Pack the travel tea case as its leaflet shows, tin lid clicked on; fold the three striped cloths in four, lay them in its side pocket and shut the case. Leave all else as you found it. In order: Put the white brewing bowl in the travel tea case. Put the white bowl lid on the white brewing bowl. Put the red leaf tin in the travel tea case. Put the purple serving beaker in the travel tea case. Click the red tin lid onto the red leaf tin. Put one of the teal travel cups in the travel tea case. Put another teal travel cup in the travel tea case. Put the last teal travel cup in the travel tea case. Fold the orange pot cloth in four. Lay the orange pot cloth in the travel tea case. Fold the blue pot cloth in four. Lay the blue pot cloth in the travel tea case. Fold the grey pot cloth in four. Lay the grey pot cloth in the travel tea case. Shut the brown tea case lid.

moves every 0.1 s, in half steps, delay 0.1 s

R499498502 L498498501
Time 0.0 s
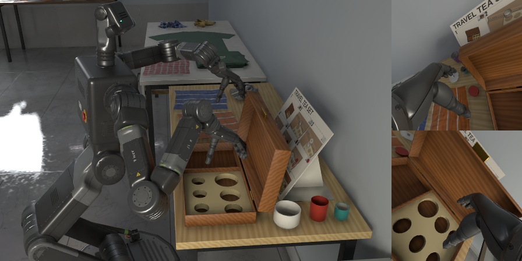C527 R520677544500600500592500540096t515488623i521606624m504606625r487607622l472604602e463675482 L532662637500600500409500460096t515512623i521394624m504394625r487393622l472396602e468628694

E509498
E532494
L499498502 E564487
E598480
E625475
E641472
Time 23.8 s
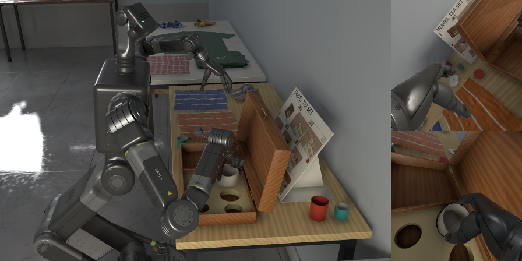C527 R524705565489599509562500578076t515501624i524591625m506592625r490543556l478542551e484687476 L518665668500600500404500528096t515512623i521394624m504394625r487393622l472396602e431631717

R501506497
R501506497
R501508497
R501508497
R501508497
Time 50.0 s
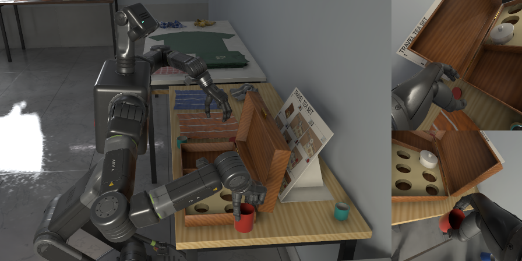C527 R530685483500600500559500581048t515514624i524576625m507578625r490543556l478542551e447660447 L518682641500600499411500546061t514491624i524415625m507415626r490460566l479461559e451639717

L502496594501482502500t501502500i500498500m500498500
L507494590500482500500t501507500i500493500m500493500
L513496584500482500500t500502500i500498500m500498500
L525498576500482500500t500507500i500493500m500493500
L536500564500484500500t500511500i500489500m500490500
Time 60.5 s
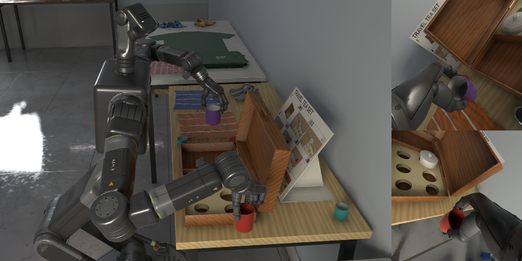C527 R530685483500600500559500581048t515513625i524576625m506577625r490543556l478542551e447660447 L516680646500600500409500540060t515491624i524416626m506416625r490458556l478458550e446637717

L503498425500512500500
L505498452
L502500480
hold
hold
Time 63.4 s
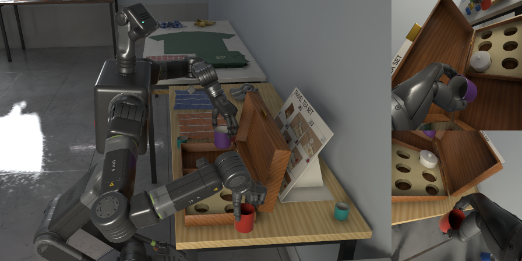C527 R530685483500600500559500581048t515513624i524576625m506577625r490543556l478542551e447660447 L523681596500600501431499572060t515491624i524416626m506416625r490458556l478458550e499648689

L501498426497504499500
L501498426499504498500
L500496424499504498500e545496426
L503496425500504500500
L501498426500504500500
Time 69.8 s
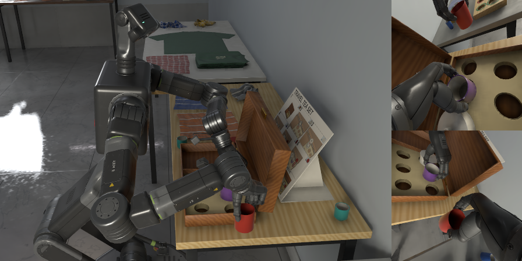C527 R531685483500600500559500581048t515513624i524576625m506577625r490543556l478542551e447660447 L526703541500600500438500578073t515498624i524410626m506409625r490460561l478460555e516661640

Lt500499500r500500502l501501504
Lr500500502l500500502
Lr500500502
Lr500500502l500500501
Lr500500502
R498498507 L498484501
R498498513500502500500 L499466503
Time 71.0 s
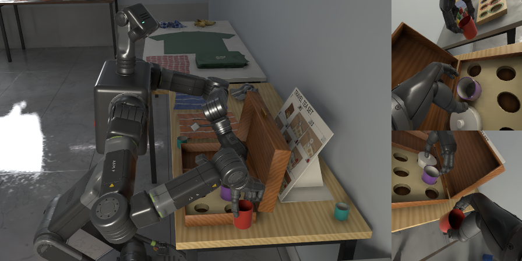C527 R530685488500600500562500578048t515513624i524576625m506577625r490543556l478542551e447660447 L526691546500600500437500578072t515497624i524410626m506409625r490460566l478461560e517654644

R497496530499506498500 L495490580500498500500e490492571
R495498529500506500500 L495496586500498500500
R495500529500506500500 L492498585501496502500
R497500528500506500500 L492496585
R496498527500506500500 L494496584
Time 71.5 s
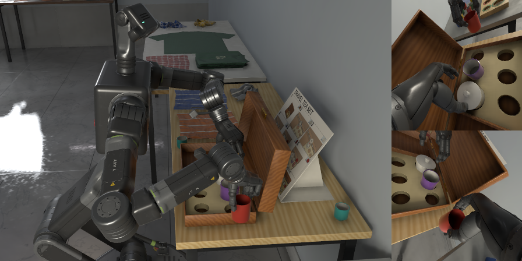C527 R529685495500600500566500575048t515513624i524576625m506577625r490543556l478542551e448660447 L524689567500600500436500576072t515497624i524410626m506409625r490460566l478461560e512654664

R496498527500506500500 L496496583500498500500
R497498528500508500500 L494498584500496500500
R497500528500508500500 L494498584e456488578
R497500528500508500500 L495500586502496499500t500501500i500499500m500499500e450484578
R497500528500508500500 L497502585502492499500
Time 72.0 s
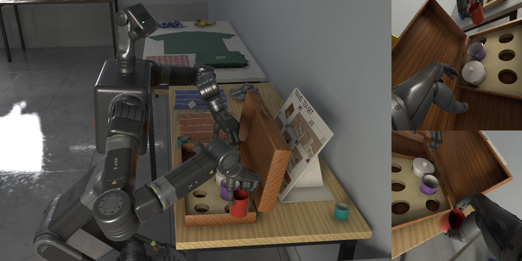C527 R528686502500600500571500571048t515513624i524576625m506577625r490543556l478542551e449658446 L523689588500600500434500575073t515497624i524410626m506409625r490460566l478461560e502652685

R497498528500506500500t502518498m499490497 L496504583500488500500m500499500
R497500528499506498500 L498506583501486502500t500501500i500499500
R499498528499508498500 L498506585501484502500t500501500i500499500m500499500
R499500528500508500500 L498506585500484500500i500499500
R499498528500508500500t500519498e515464493 L498508585500484500500t500501500i500498500m500498500
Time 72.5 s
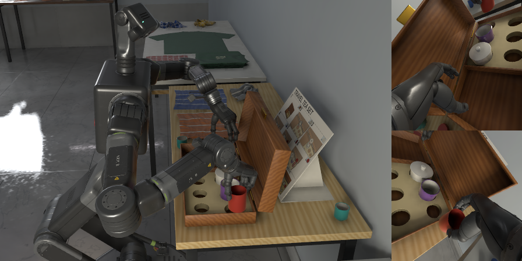C527 R528686509500600500575500566048t516513625i523576625m505577625r490543556l478542551e451653445 L523690608500600500425500566075t515498624i524408626m506408625r490460566l478461560e485650701

R497500530500506500500 L498508585500484500500t500501500i500499500m500499500
R497500528500508500500 L498508585500484500500t500502500i500499500m500499500
R497500530500508500500e517464494 L498508585500484500500t500501500m500499500
R497500528500508500500e518468496 L500508584500484500500t500501500i500499500
R498500526500506500500t499519497i500492498e517504501 L500508584500484500500m500499500
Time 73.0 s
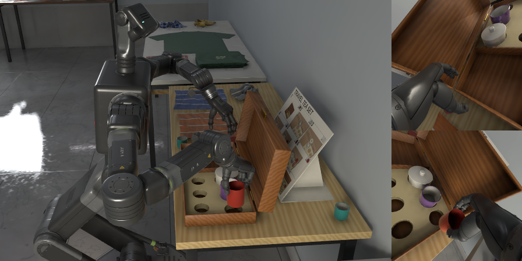C527 R527687516500600500579500561048t516513625i523576625m505577625r490543556l478542551e455644444 L522693629500600500417500555078t515500624i524407626m506406625r490460566l478461560e465646712

R499504523500506500500 L502508582500484500500t500501500i500498500m500499500
R499508523 L509512571500482500500
R501512521500502500500 L518514561501482502500m500499500
R501516516 L534518546501476502500
R500520513 L547522533500470500500
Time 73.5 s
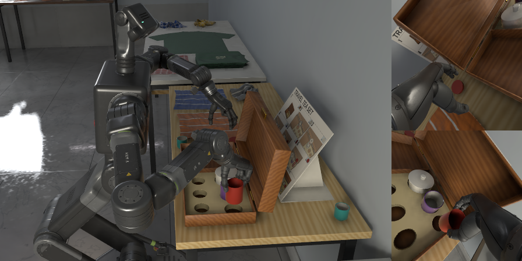C527 R527689521500600500581500559048t515513625i524575625m505577625r490543556l478542551e460654446 L526696646500600500409500541081t515501624i524405626m506405625r490460566l478461560e453642716

R501524508 L559528519502464499500
R499526504 L564528510502464499500e554524484
R500524500 L556532503500472500500
R500520500 L538536500500480500500
R500514500 L516538499
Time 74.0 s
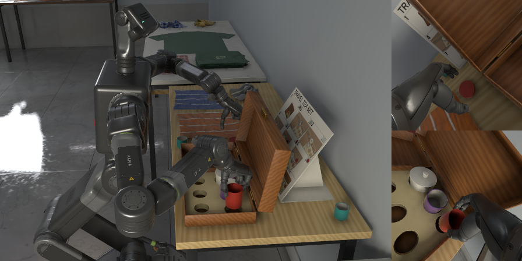C527 R527695522500600500581500559048t514513625i524575625m505577625r490543556l478542551e459657447 L539704649499600500401499516081t515501624i524405626m506405625r490460566l478461560e463648713

R500510500 L506528498
L499516498
L499506498
hold
hold
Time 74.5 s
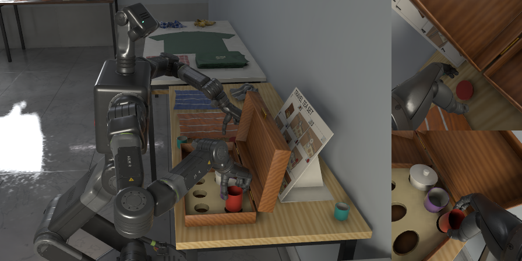C527 R527697522500600500581500559048t514513625i524575625m505577625r490543556l478542551e459657447 L540708648499600500401499515081t515501624i524405626m506405625r490460566l478461560e464650712

hold
hold
hold
L500500500
hold
L502500499
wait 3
R502500499
R502504499
R502508499
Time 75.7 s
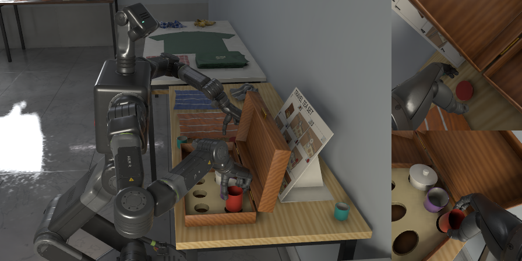C527 R527697522500600500581500559048t514513625i524575625m505577625r490543556l478542551e459658447 L540708648499600500401499515081t515501624i524405626m506405625r490460566l478461560e465650712

R500508500
R501508502t501518498i498492499m501491498
R501506502
R500508500
R500508500
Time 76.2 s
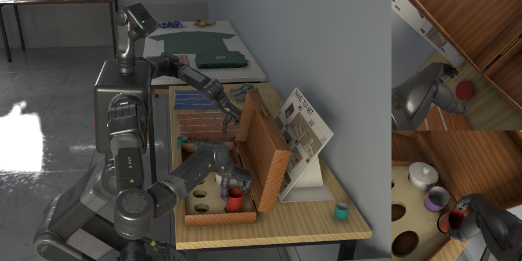C527 R528699522500600500581500559048t515513625i523575625m506577625r490543556l478542551e459659447 L540708648499600500401499515081t515501624i524405626m506405625r490460566l478461560e465650712

R500508500
R500506500
R498508501
R498508501
R500508500
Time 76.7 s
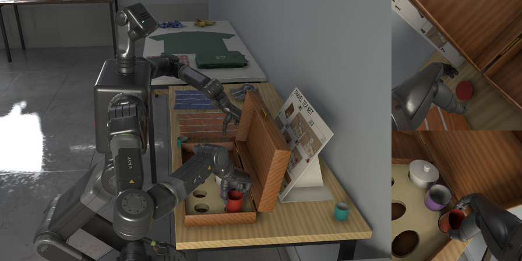C527 R527702522500600500581500559048t515513625i523575625m506577625r490543556l478542551e458660448 L540708648499600500401499515081t515501624i524405626m506405625r490460566l478461560e465650712

R500506500
R500506500
R500506500
R500508500
R500508500
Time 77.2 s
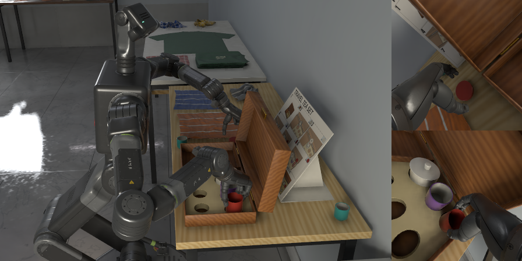C527 R528704522500600500581500559048t515513625i523575625m506577625r490543556l478542551e458660448 L540708648499600500401499515081t515501624i524405626m506405625r490460566l478461560e465650712

R500508500
R500508500
R500498500
hold
hold
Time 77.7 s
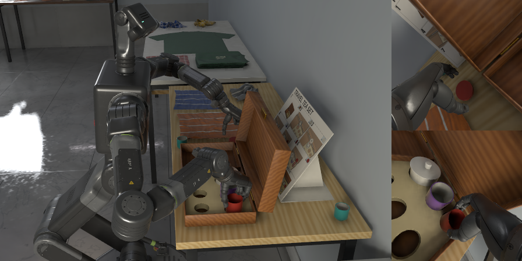C527 R527704522500600500581500559048t515513625i523575625m506577625r490543556l478542551e458661448 L540708648499600500401499515081t515501624i524405626m506405625r490460566l478461560e465650712

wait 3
Rt501515498i499493499m500493498
Rt500506500i500498500m500497500
Rt500499500i500501500m500501500
Rt500499500i500501500m500501500
Rt500498500i500502500m500502500
Rt500498500i500502500m500502500
Rt500495500i500506500m500505500r500500501l500500501
Rt500496500i500507500m500506500r500498504l501498503
Rt500498500r500499504l501497504
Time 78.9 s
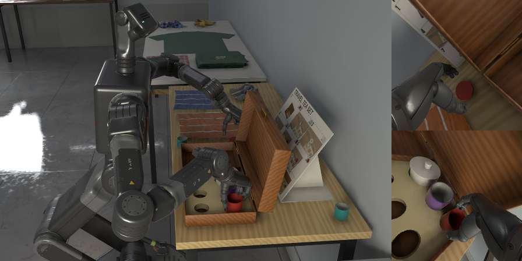C527 R528704522500600500581500559059t515508625i524581625m506582625r490543556l478542552e458661448 L540708648499600500401499515081t515501624i524405626m506405625r490460566l478461560e465650712

Rt500501499i500503500r500498506l500499503
Rl501498503
Rr500500504l500500502
Rr500500502
Rr500500502l500500502
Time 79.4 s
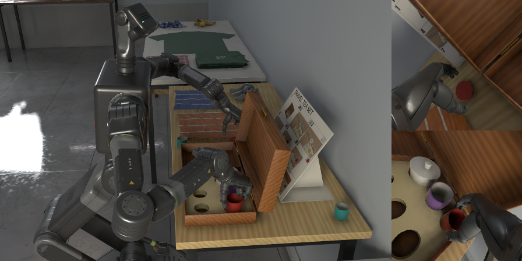C527 R528704522500600500581500559062t515508624i524585625m506586625r490540564l478539558e458661448 L540708648499600500401499515081t515501624i524405626m506405625r490460566l478461560e465650712

Rr500500502
Rr500500502
Rl500500501 L500500500i500501500m500501500
L500504500
L500508500t500499500i500499500
L500510500t500493501i500501500m500503500r500500499l500500499
L500508500t500498500i500501500m500501500r500500501l501500500
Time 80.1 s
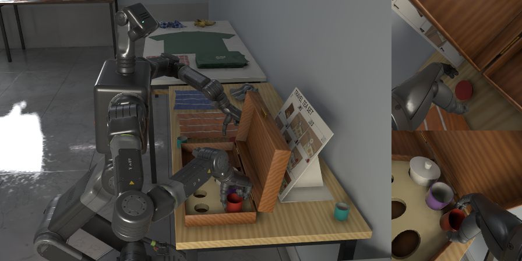C527 R528704522500600500581500559062t515508624i524585625m506586625r490541566l478539559e458661448 L540710648499600500401499515079t515500624i524405626m506406625r490460566l478461560e465650712

L500508500t500496500m500502500r499500500
L498508501t500491500i499504500m500505500r500500498l500500498
L498508501t500501500i500499500m500501500r500499500l499500500
L501508502t500503500i500502500r500500501l500500501
L501508502
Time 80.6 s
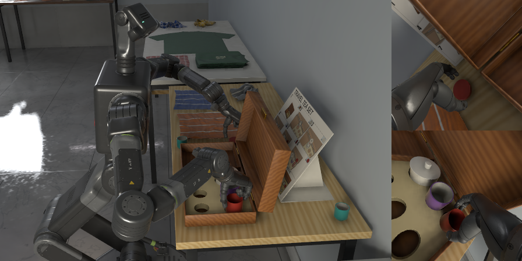C527 R528704522500600500581500559062t515508624i524585625m506586625r490541566l478539559e458661448 L540712648499600500401499515072t515496625i524407626m506409625r490459566l478461559e465651711

L500508500t500501500l501500500
L500508500
L500510500
L500510500m500501500
L500508500
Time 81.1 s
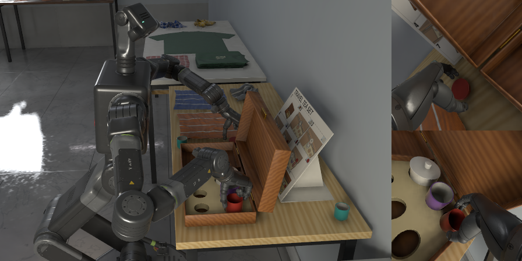C527 R528704522500600500581500559062t515508624i524585625m506586625r490541566l478539559e458661448 L540715648499600500401499515073t515497625i524409626m506409625r490460566l479461559e465652711

L500508500
L500508500
L500508500
L500506500
hold
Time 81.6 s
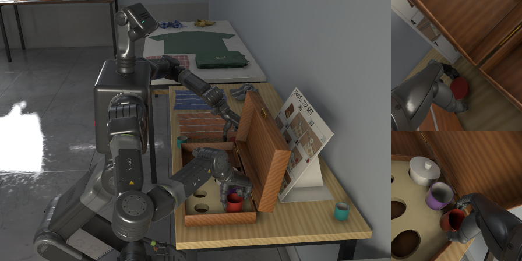C527 R528704522500600500581500559062t515508624i524585625m506586625r490541566l478539559e458661448 L540717648500600500401500515073t515497625i524409626m506410625r490460566l479461559e465653711

hold
L500498500
Lm500499501
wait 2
Lm501499500
hold
Lt500497500i500504500m500505500
L498498501t500491500i500509500m500511500
Lt500490500i500511500m500512500
Lt500490500i500511500m500511500
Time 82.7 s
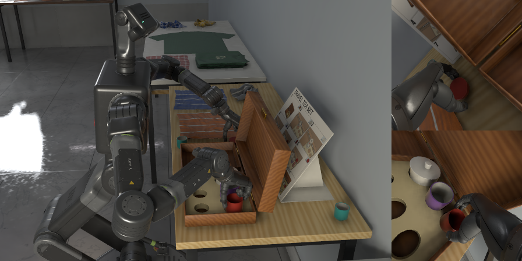C527 R528704522500600500581500559062t515508624i524585625m506586625r490541566l478539559e458661448 L540717648499600500401500515061t515492625i524415626m506416626r490460566l479461559e465653711

Lt500492500i500505500
Lt500499499i500501499m500502499
Lt501486498i499506499m500507498r500500498l500500498
Lt502474495i499512498m499513496r500500497
Lt502468494i499515498m499515496l501500497
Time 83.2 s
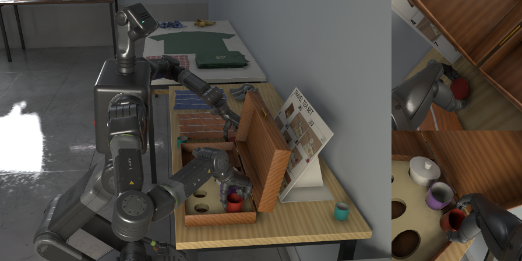C527 R528704522500600500581500559062t515508624i524585625m506586625r490541566l478539559e458661448 L540717649499600500401499515052t515488624i524421625m506421625r490460565l479461559e465653711

R500498500 L500496500t502467493i498517497m499518495r500500497
R500490500 L498484501i498518497m500518495r500500497l501499497
R498482501 L496466501i498517497
R498468501 L491446503r500500497l500500498
R496460499 L482434504500502500500t502467492l500500498
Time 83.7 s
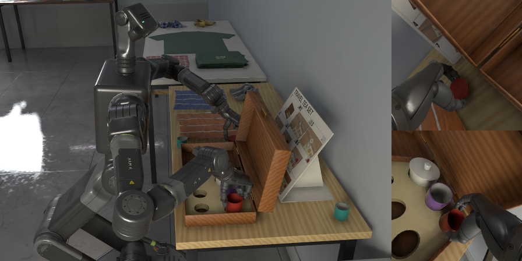C527 R527702522500600500581500559062t515508624i524585625m506586625r490541566l478539559e458659447 L539712649499600500401499515050t515487624i524422625m506423625r490460561l479460555e464651712

R497456497 L463436504500514500500r500499497l500500498
R497460492 L446446503500528500500
R498466486500498500500 L435458500500536500500r500499498l500499498
R498472480500494500500 L436464496500536500500
R497480472500490500500 L442470485500534500500t502468493m500516496r500499498
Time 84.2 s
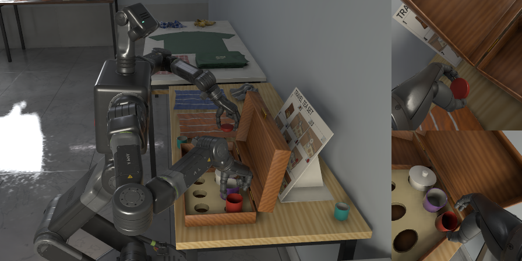C527 R527693520500600500581500559062t515508624i524585625m506586625r490541566l478539559e457650445 L528699649500600500406500533050t515487624i524422625m506423625r490459558l478460552e451642716

R499486465501488502500e484354482 L455474473500532500500t502470494i499515498l500499499
R498492463501488502500e491320499 L470480455498526501500m500515496r500499499
R501492458500488500500 L482482440498522501500t502471494i498514498r499498499
R502492455500488500500 L495484428500520500500t501472495
R501494453500488500500 L501490420501520502500t501473495m500514496
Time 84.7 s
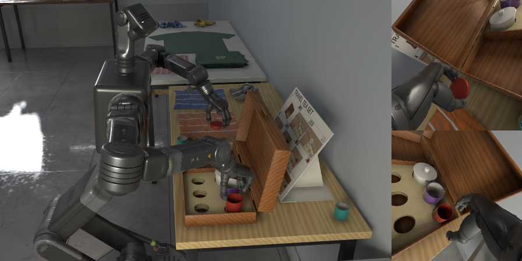C527 R526690511500600499574501567062t515508624i524585625m506586625r490541566l478539559e454616445 L519693639500600500416500554050t515487624i524422625m506422625r490457556l478458551e454642716

R501494453502488499500 L503488415501520502500i499513498e588526473
R500494454502488499500 L503488415500518500500e588520467
R498492456500488500500 L503488415500518500500t502471494i499514498m500515496
R498492456498486501500 L503490415498520501500t502470494i498515498
R498494456500486500500 L504492417498514501500m500516496
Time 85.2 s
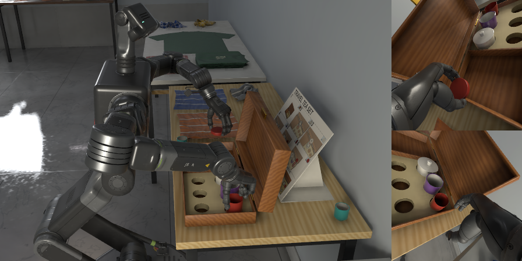C527 R526688499500600500567500575062t515508624i524585625m506586625r490541566l478539559e448612445 L520691618500600501426499568050t514487624i524422625m506422625r489457556l478458551e476648707

R498494456500486500500 L504492417499508498500
R499492458500486500500 L504494417i498515497
R502494461498488501500 L504496417
R508494466500488500500 L504498417t503471494i498514497m499515496
R511496469500488500500 L504498417498498501500e568510419
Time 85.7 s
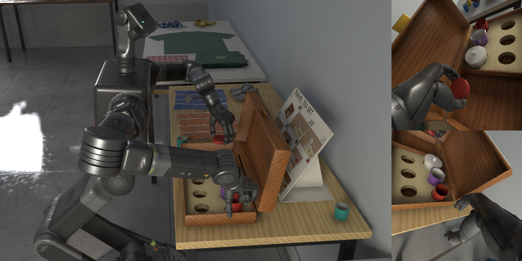C527 R526687488500600500558500582062t515508624i524585625m506586625r490541566l478539559e445615445 L521690596500600500430500572050t514488624i524422626m507422626r489457556l478458551e496654690

R517496473500488500500 L506498416
R518496479497490499500t500499500i500501500 L504496417500498500500
R525498486497492499500 L504496417500498500500t502469493i498515497m500516495
R528498489497494497500m500501500 L504496417
R534500493497494497500 L504498417499498498500
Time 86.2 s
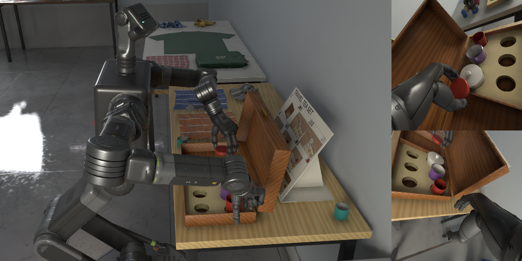C527 R531687482501600500550500587063t515508624i524586625m506586625r490541566l478539559e449622443 L522689575500600500429500570050t515488624i523422625m506423625r489457556l478458551e510656668

R537498498497494497500 L502498417499498498500
R542500501499494496500i500501500 L502496417500496500500e528494411
R543500503499494496500 L504496417e524492412
R544500505499494496500t500499500m500501500 L504496417e517492412
R544500505497492497500 L505498418499498498500
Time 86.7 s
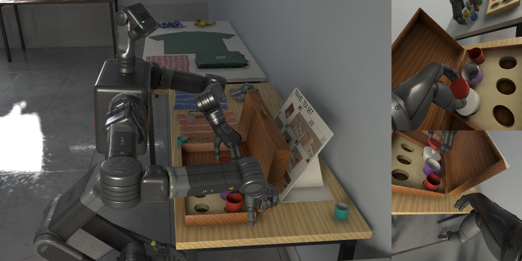C527 R541687481504600498545500589064t515507624i524587625m506586625r490541566l478539559e457638443 L523689553499600501428499569050t515487624i523422625m506423625r489457556l478458551e517655646

R544498505496492495500 L505496418e508488415
R544502505496494495500 L502498417497498499500e509468417
R543500503498494494500t500499500i500501500 L504498417498498501500e507448420
R543500503499494496500 L509502419e502450422
R539500504499494496500m500501500 L511510431e494476430
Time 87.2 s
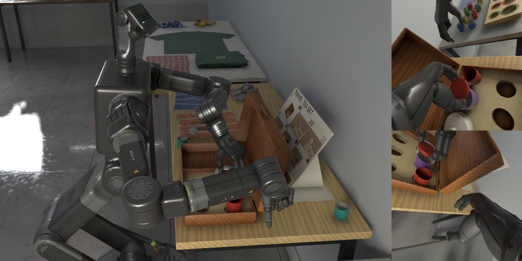C527 R553688482508600497540500592066t515507624i524587625m506587625r490541566l478539559e469651448 L525689532500600501426499568050t515487624i523422625m506423625r489457556l478458551e518647625

R533502504497494497500 L511518444
R527498504 L508522466
R518498504499498498500 L504524486
R509498503499498498500 L500516500t501469494
L497506503
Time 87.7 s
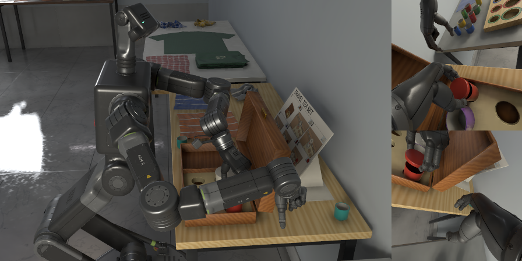C527 R560689482509600497537500593067t515506624i524588625m506588625r490541566l478539559e476655452 L527695521499600500426499568050t515487624i523422625m506423625r489457556l478458551e517648618

hold
Lt501470494i499514498m500515496
R498496501
hold
hold
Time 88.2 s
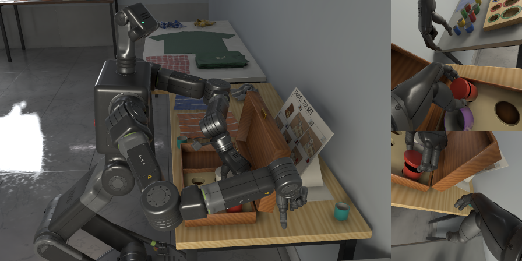C527 R561689482510599496536500593067t515506624i524588625m506588625r490541566l478539559e476655452 L527695521500600500426500568050t514488624i524422625m506423625r489457556l478458551e517649618

R497496503
R496494501 L497496503t502471494
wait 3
L498498501
L500500500
L500502500
L500504500
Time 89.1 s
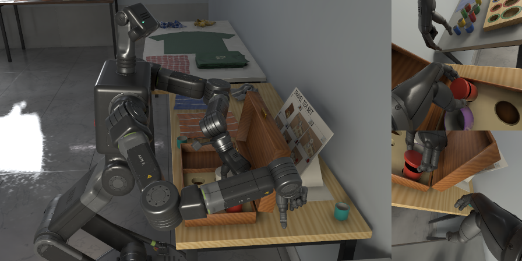C527 R561688482510599496536500593067t515506624i524588625m506588625r490541566l478539559e476655451 L527695521500600500426500568050t514488624i524422625m506423625r489457556l478458551e517649618

hold
L500502500
L498504501
L498504501
L499504503
